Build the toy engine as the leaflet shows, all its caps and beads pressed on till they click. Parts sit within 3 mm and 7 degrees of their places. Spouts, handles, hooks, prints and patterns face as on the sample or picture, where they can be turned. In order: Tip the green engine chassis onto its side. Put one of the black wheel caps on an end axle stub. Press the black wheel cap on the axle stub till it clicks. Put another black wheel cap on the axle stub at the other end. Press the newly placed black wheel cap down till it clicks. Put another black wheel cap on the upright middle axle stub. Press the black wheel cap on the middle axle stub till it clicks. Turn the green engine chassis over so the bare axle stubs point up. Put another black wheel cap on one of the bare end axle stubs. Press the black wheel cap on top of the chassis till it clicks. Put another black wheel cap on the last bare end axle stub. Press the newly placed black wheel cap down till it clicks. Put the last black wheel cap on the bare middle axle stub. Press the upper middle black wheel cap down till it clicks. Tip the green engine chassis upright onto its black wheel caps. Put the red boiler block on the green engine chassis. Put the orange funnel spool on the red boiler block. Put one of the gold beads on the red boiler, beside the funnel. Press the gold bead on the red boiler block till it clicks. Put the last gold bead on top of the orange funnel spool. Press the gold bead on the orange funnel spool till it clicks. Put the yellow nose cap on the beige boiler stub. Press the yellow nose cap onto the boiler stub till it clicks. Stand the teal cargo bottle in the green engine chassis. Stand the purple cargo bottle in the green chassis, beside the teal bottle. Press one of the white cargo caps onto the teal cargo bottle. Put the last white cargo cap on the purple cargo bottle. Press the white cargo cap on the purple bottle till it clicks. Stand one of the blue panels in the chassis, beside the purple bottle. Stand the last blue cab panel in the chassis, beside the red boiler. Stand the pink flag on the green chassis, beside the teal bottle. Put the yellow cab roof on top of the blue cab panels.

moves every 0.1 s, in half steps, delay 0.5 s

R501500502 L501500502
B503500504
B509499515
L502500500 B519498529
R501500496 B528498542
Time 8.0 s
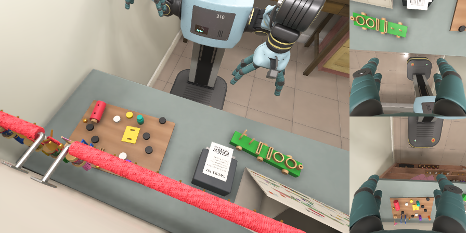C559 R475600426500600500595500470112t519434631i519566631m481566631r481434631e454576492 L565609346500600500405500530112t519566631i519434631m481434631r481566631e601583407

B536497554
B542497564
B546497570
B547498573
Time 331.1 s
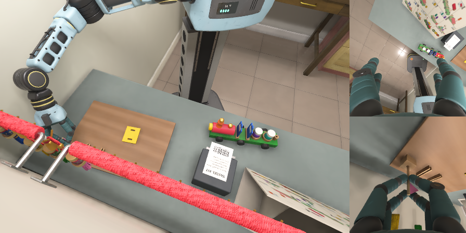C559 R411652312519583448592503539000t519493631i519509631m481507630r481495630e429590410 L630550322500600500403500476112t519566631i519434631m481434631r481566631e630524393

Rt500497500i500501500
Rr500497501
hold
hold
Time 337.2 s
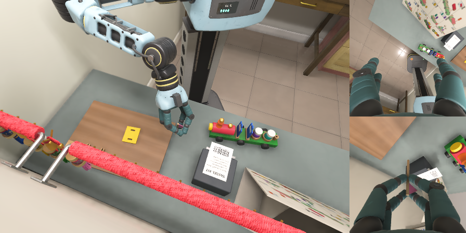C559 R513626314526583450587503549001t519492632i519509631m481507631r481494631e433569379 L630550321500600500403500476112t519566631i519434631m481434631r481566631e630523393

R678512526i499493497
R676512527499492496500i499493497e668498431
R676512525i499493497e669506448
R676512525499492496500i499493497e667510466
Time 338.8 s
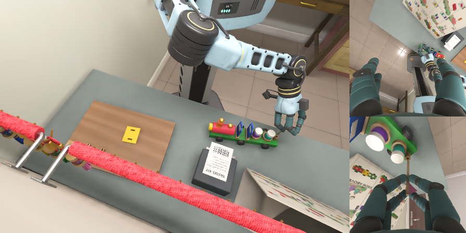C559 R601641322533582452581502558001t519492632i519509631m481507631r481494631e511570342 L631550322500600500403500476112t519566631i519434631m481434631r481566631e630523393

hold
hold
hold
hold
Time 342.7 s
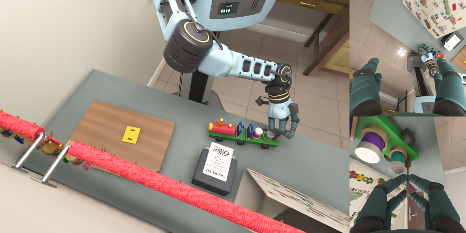C559 R600647322539576448579500561001t519492631i519509632m481507631r481494631e509574341 L631550322500600500403500476112t519566631i519434631m481434631r481566631e630523393

Rt500495500i500505500m500505500r500495500
Rt500494500i500506500m500506500r500493500
Rt500496500i500503500
hold
Ri500499499m500502500
hold
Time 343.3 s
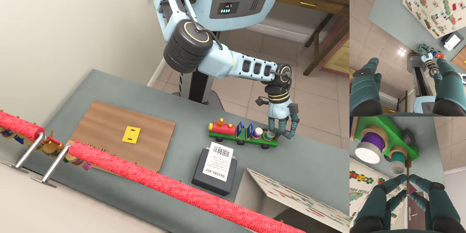C559 R600647322539576448579500561005t519490632i519511632m481509631r481492631e509574341 L631550322500600500403500476112t519566631i519434631m481434631r481566631e630523393

hold
R499496503
R497492503t500495499i500506500m500506500r500494500
R493474514t500483499i500518500m500517500r500482500e497480497
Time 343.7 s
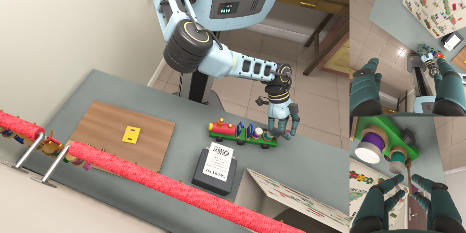C559 R600647322539576448579500561013t519485632i519514631m481514631r481486631e509574341 L631550322500600500403500476112t519566631i519434631m481434631r481566631e630523393

R482454524501498502500t500472500i500529500m500529500r500471500e488464498
R448442531503494507500t500475500i500526500r500475500
R409442532506488515500i500517500m500517500
R371452523509482522500
R347462515512478525500
R332472511514476529500r500498500e352444522
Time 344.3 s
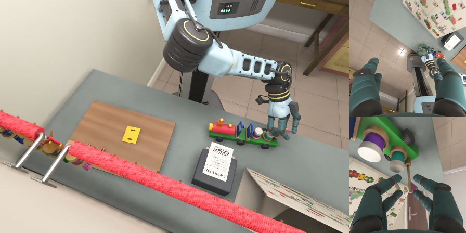C559 R599644324539576449579500561041t519471631i519528631m481528631r481472632e508572341 L631550321500600500403500476112t519566631i519434631m481434631r481566631e631523393

R328476510516474528500e351450537
R326482511516476528500
R328488510516476528500
R327496508514476529500
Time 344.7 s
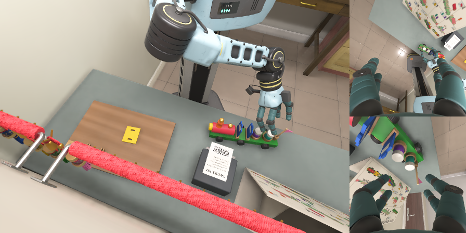C559 R582636327536582454574505567073t519455631i519544631m481544631r481456631e493563341 L631550322500600500403500476112t519566631i519434631m481434631r481566631e631523393

R328504506516474528500
R327512504517474526500e363550595
R327522504518476523500e372568607
R327532502517476521500
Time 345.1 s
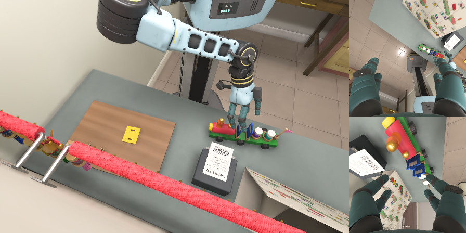C559 R555634328528589465563510577073t519455631i519544631m481544631r481455631e468556348 L631550322500600500403500476112t519566631i519434631m481434631r481566631e630524393

R328540501516476519500
R330544499516476519500
R332548500516478519500
R331552498516478519500
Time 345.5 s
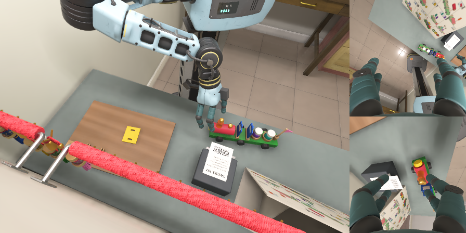C559 R528635329520595476550511586073t519455631i519545631m481544631r481455631e446562362 L631550322500600500403500476112t519566631i519434631m481434631r481566631e631523393

R331552498516478519500
R333552497516476519500
R342552498516476519500
R367548501513480516500
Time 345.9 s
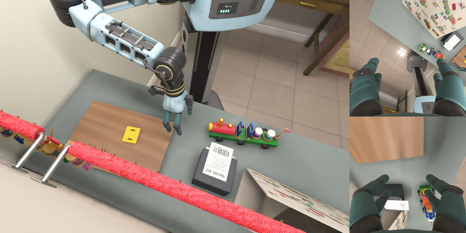C559 R501641328514598486538508592073t519455631i519545631m481544631r481455631e433571380 L630550322500600500403500476112t519566631i519434631m481434631r481566631e630524393

R399540501509486512500
R436528502
hold
R488506503500500504500
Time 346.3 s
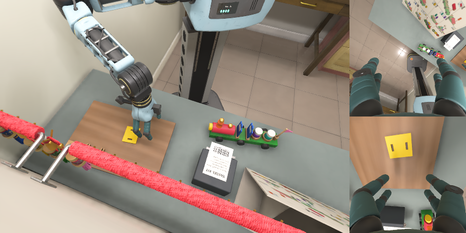C559 R476650328506600496525502597073t519455631i519545631m481544631r481455631e429576390 L630550322500600500403500476112t519566631i519434631m481434631r481566631e630524393

R496500501
hold
R501498502
hold
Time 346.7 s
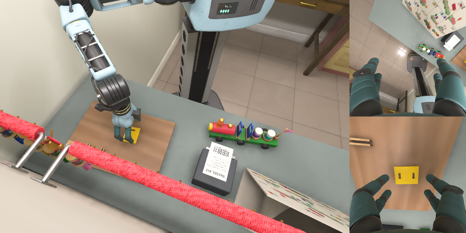C559 R463655328502600500519499598073t519455631i519545631m481544631r481455631e428576393 L630550321500600500403500476112t519566631i519434631m481434631r481566631e630524393

hold
R503498503
hold
R505498502
R503498503
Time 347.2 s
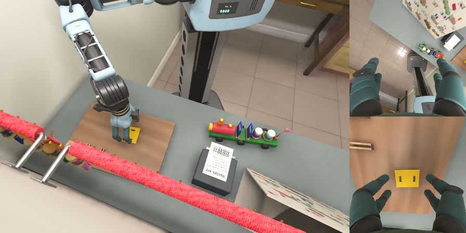C559 R462655328500600500520500598073t519455631i519545631m481544631r481455631e428576393 L630550321500600500403500476112t519566631i519434631m481434631r481566631e630524393

hold
hold
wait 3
R502512499500498500500
R503524497
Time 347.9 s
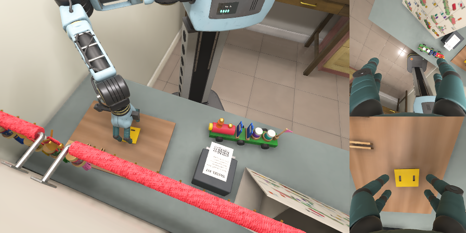C559 R463655328500600500520500598073t519455631i519545631m481544631r481455631e428576392 L630550322500600500403500476112t519566631i519434631m481434631r481566631e630524393

R504532499
R502534499500498500500
R501534502
R501530502t500505500i500496500m500496500r500504500
R501522504
R501514502t500505500i500496500r500504500
Rt500505500i500496500m500496500r500504500
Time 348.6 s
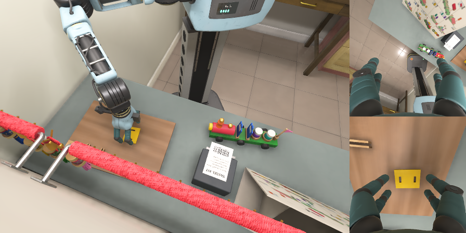C559 R463659327500600500519500598073t519455631i519545631m481544631r481455631e429576390 L630550321500600500403500476112t519566631i519434631m481434631r481566631e630524393

R501504502i500496500m500496500r500504500
Rt500501500i500499500m500499500r500501500
Rt500504500i500494500m500494500r500506500
Ri500493499m500494499r500506499
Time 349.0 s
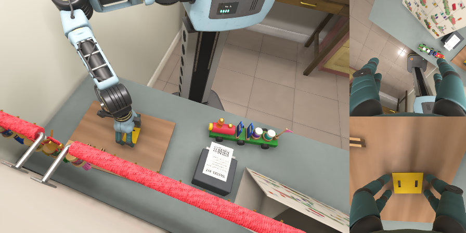C559 R463664327501600500518500598067t519459631i519542631m481542631r481458631e430576388 L630550321500600500403500476112t519566631i519434631m481434631r481566631e630524393

Rt500505499i500492499m500493499r500507499
hold
Rt500505500
R505500502
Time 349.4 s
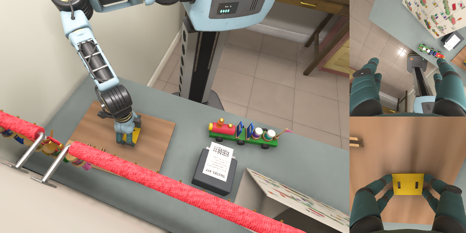C559 R463664327501600500518500598061t519462631i519540631m481539631r481461631e430576388 L631550322500600500403500476112t519566631i519434631m481434631r481566631e630524393

R518500497500502500500r500505500
R538500492
R555500487500504500500
R569500484500506500500
R574500481500506500500t499504500i500494500
R576500481500506500500
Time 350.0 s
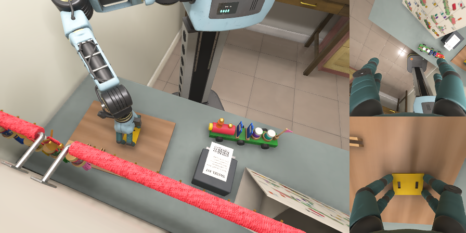C559 R463664327500600500518500598059t519463631i519538631m481538631r481463631e430576387 L630550322500600500403500476112t519566631i519434631m481434631r481566631e630524393

R576500481500506500500
R578500480500506500500
R578500480499506498500
R578500480499506498500m500494500
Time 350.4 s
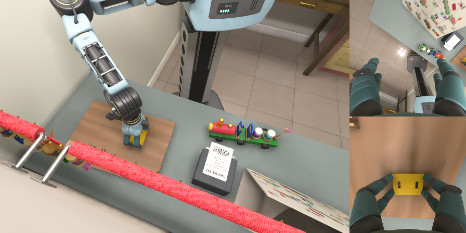C559 R472664324500600500521500598059t519463631i519538631m481538631r481463631e433574380 L631550322500600500403500476112t519566631i519434631m481434631r481566631e630524393

R578500480499506498500
R576500481500506500500
R569500484500506500500
R559500485t500503500i500495500m500495500r500504500
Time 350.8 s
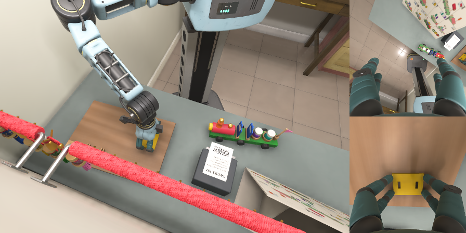C559 R484664321500600500524500597059t518463631i519538631m481538631r481463631e438574371 L630550322500600500403500476112t519566631i519434631m481434631r481566631e630524393

R541500490t500501500i500498500m500498500r500501500
R524498495499502498500t500499500i500501500m500501500r500499500
Rt500497500i500503500m500503500r500497500
R505496502t500495500i500505500m500505500r500495500
